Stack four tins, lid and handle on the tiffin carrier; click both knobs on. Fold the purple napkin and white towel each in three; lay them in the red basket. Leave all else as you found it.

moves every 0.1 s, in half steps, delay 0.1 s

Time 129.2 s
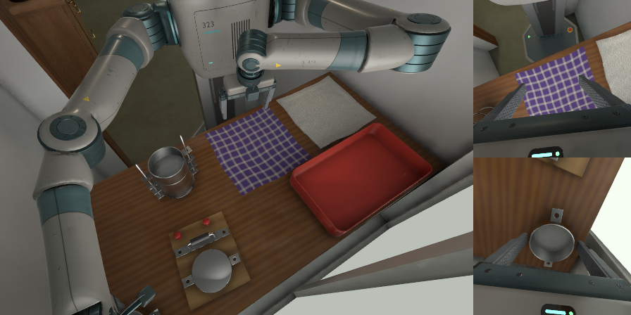C558 R428673238485598490556500417119e413596326 L501650390493597522596500528128e589580372

R501496504500500500460
R501496504500500500460
R501498504500500500460
hold
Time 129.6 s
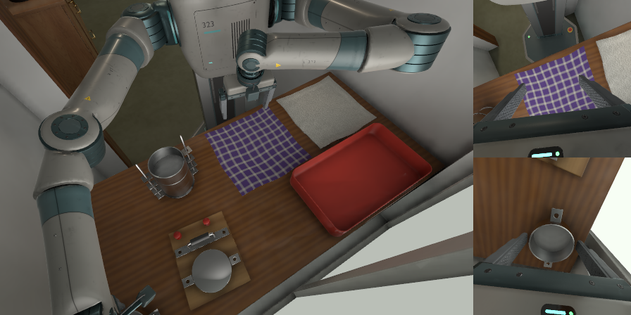C558 R428673238485598490556500417119e413596326 L501651390493597522596500528128e589580372

hold
R501496506500500500460
R501496506500500500490
R501496506500500500490
R501496504500500500490
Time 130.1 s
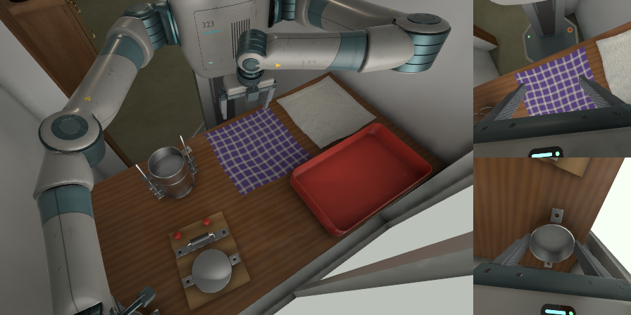C558 R428673238485598490556500417101e413596326 L501651390493597522596500528128e589580372

hold
hold
hold
hold
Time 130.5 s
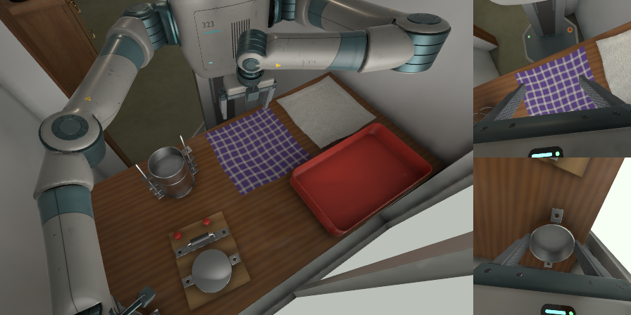C558 R428673238485598490556500417101e413596326 L501651390493597522596500528128e589580372

hold
hold
hold
R501496506
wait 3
R501470506
R501440508
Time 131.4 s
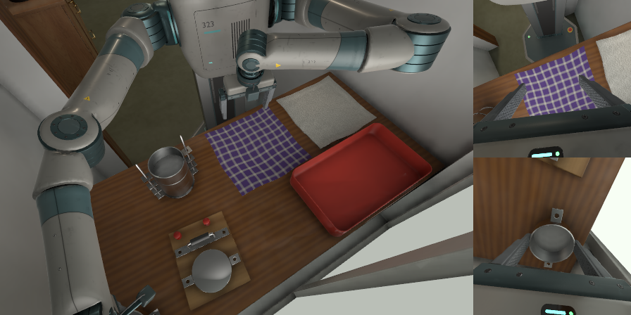C558 R428673239485598491556500417101e413596326 L501651390493597522596500528128e589580372

R503406520
R506388538
R508388566500498500500e431422525
R510398590500498500500e414418534
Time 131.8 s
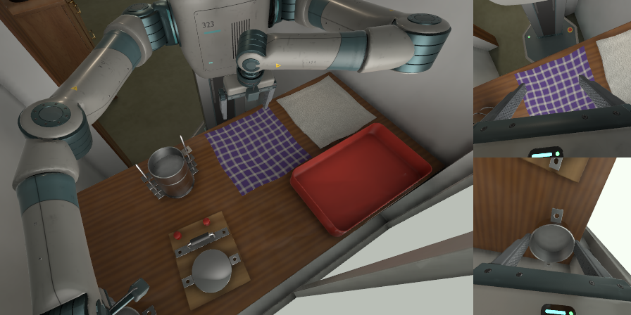C558 R429658243485598490556500417101e406586329 L501651390493597522596500528128e589580372

R511410608
R510416618502498500500
R511418620502498500500
R513420621502496500500e430448543
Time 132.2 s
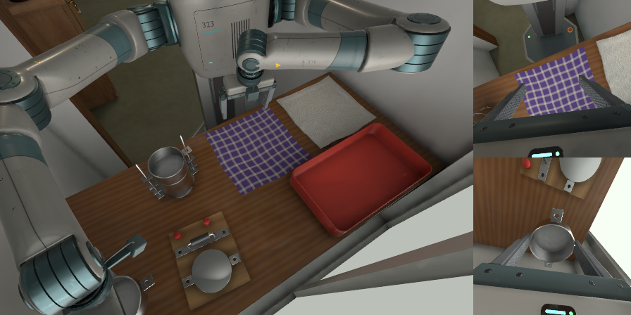C558 R431644260485598489557499418101e390574336 L501650390493597522596500528128e589580372

R513420621e438450544
R513420621e446452543
R513422621502498500500e452456542
R513422621
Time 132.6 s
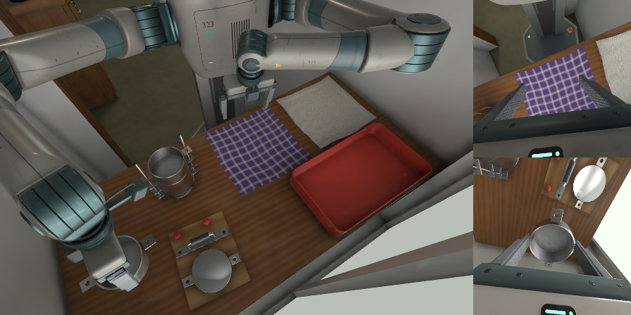C558 R432632278486598488559499419101e379566344 L501650390493597522596500528128e589580372

R514428625502496500500
R514434627
R515446633502496500500
R515456635e469474535
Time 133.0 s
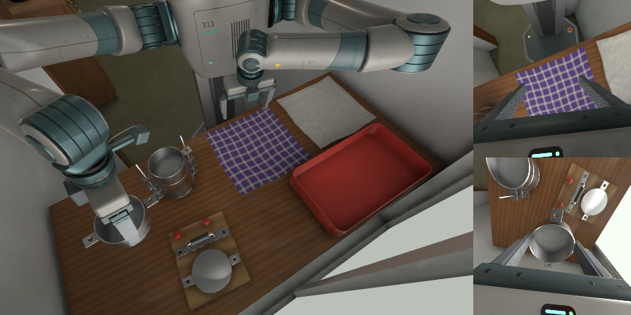C558 R435621297486598488560498420101e372560351 L501650390493597522596500528128e589580372

R516470639504496501500e471476533
R514480642e474478530
R515490643504496501500e476482528
R515494643e480484525
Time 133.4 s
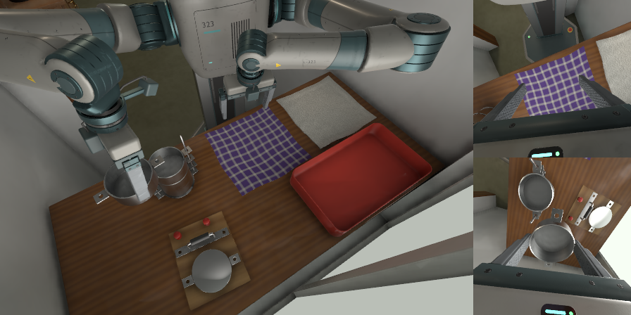C558 R437618319486598488562499421101e367557356 L501650390493597522596500528128e589580372

R516498641502496500500e486480525
R515498633
R514498613
R510498590502498500500
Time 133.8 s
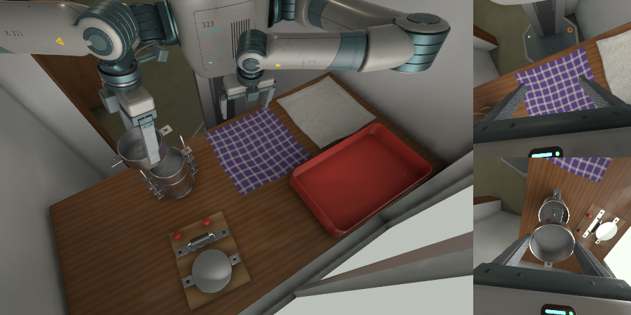C558 R439618340486598488563499422101e364553360 L501650390493597522596500528128e589580372

R507498556
R505498530
hold
hold
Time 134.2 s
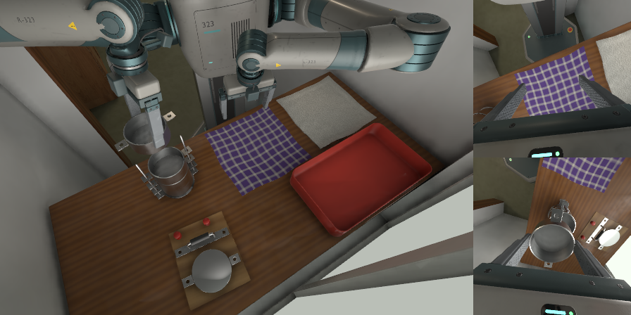C558 R439618346487598488564500423101e364552361 L501651390493597522596500528128e589581372

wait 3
R502498502
hold
hold
R511512492
R517528481
R526542472
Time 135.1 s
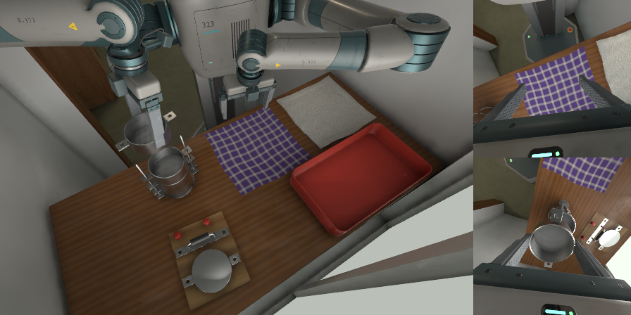C558 R440619346487598489564500423101e365553360 L500650390493597522596500528128e589580372

R527548467
R523544476
R514542486
R507536495
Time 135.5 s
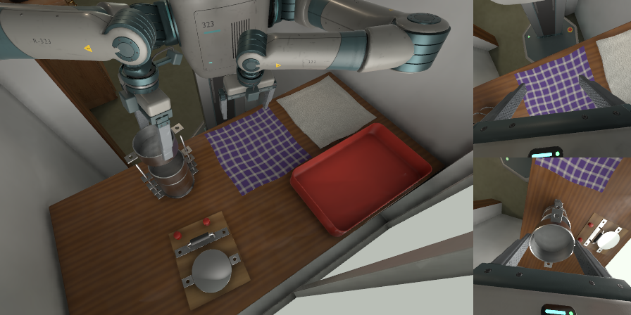C558 R444626341486598489563500423101e369555355 L501651390493597522596500528128e589580372

R502536502
R502538502
R501542504e504518487
R502542502e504516487
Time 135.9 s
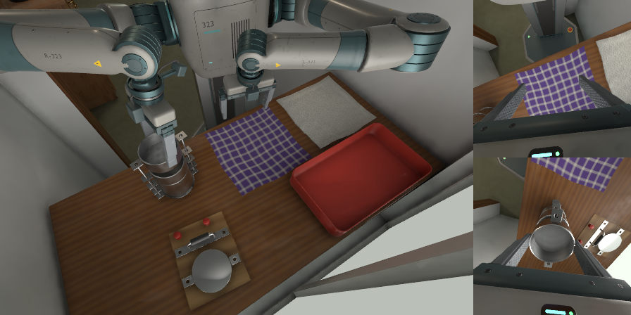C558 R444633340486598488564500423101e369558353 L500650390493597522596500528128e589580372

R501538504500500500515e504514489
R501524504
hold
hold
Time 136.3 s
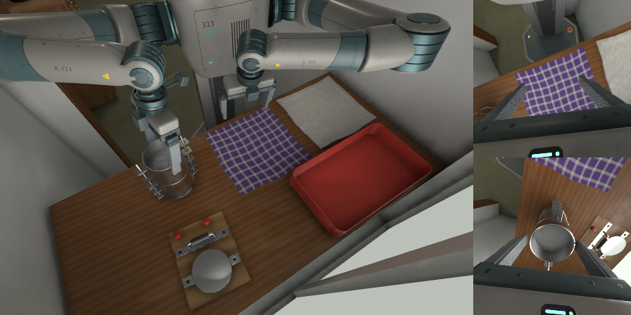C558 R444638340486598489563500423116e370560352 L501651390493597522596500528128e589580372

hold
R502498502
hold
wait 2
R500474502
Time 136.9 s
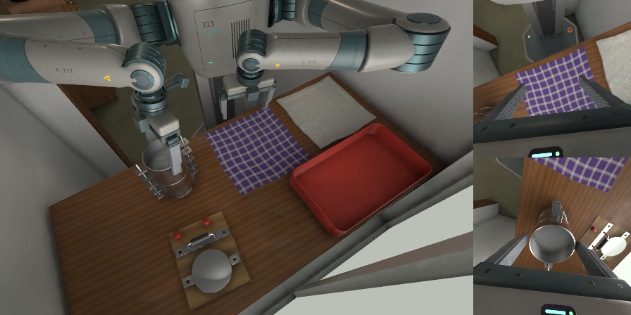C558 R444639340486598489564500423116e370560352 L501651390493597522596500528128e589580372

R502448500
R511422482502496500500
R520414462504492499500
R535432430506486497500
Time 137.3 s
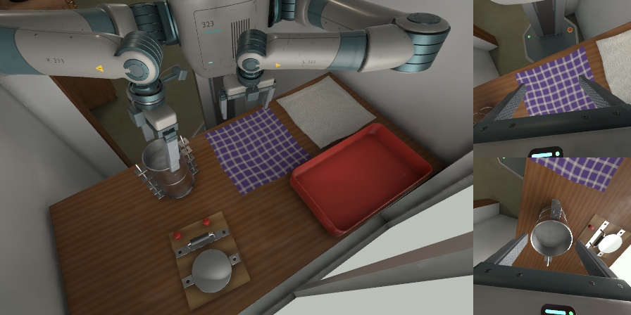C558 R445629338487599489565500424116e370557354 L500650390493597522596500528128e589580372

R546460406505480495503e543496475
R553486388505476495500
R556500382505474495500
R556512380505474495500
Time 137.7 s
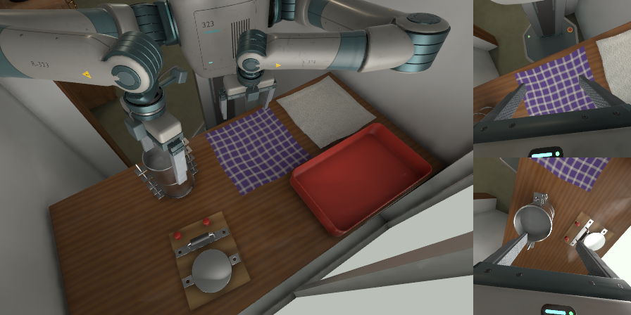C558 R453625322490599492573502432119e377557349 L501651390494597522596500528128e589580372

R556524382505474495500
R553542386505476495500e567536451
R552556391505476493500e567542451
R549572399503478495500
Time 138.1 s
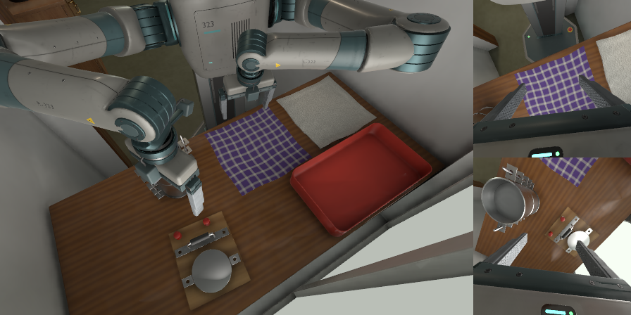C558 R461630303494600496582502443119e388562341 L501651390494597522596500528128e589580372

R546582406503478495500
R543590410503480495500
R541592411503480495500
R541592415503482495500
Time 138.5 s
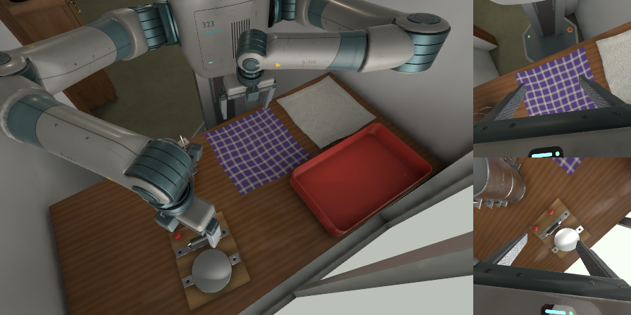C558 R468643288497600499588502453119e398571334 L501651390494597522596500528128e589580372

R540590417501482496500e574564466
R535578430501484496500
R527562443499488496500
R517540465500492498500
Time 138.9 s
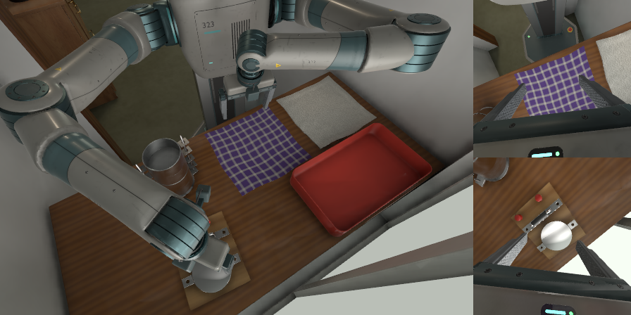C558 R474656275500600501592501461119e409580329 L501651390493597522596500528128e589580372

hold
hold
hold
hold
hold
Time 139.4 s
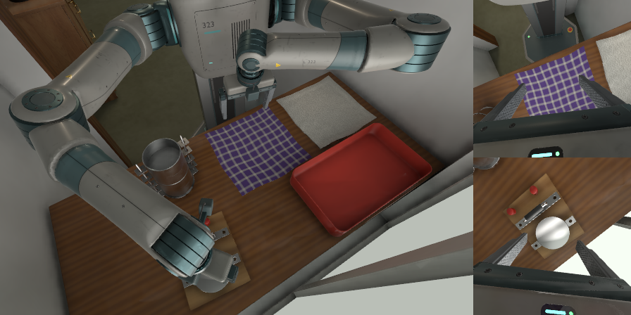C558 R475659273500600501593500463119e411582328 L501650390493597522596500528128e589580372

R502516502498500500500
R502534502
R502552502
R502560502
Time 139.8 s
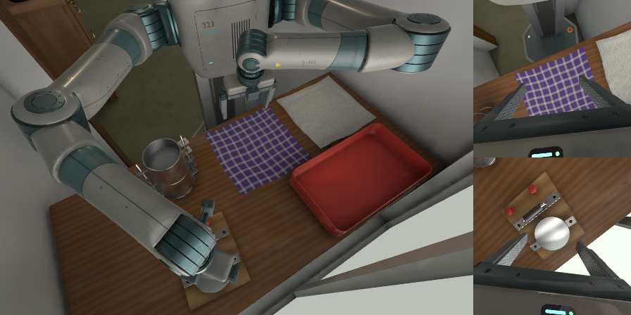C558 R475663273500600500593500462119e411585328 L501650390493597522596500528128e589580372

R502562502
R500560502e509532494
R500550502
R500538502
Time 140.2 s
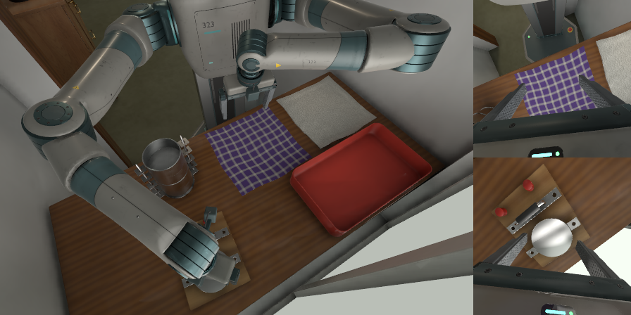C558 R475673273500600500593500462119e411590327 L501650390493597522596500528128e589580372

R500522502
R500510502
hold
R500500502498500500460
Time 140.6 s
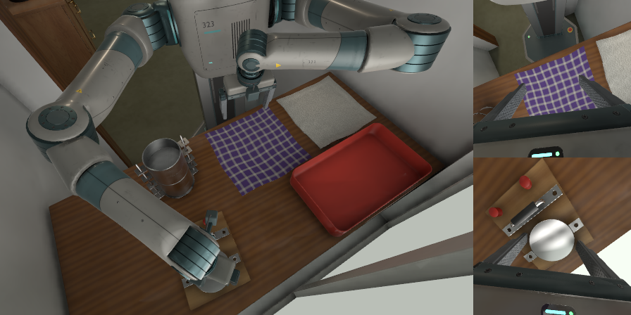C558 R475676273500600500593500462119e411591327 L501651390493597522596500528128e589580372

R500498502500500500460
R500498502500500500460
R501498504500500500490
R501496504500500500490
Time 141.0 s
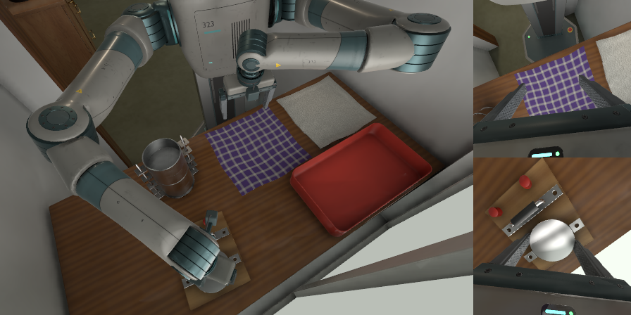C558 R475677273500600500593500463104e411591327 L501651390493597522596500528128e589580372

R501496504500500500490
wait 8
R500472502
R498444502
R496408511
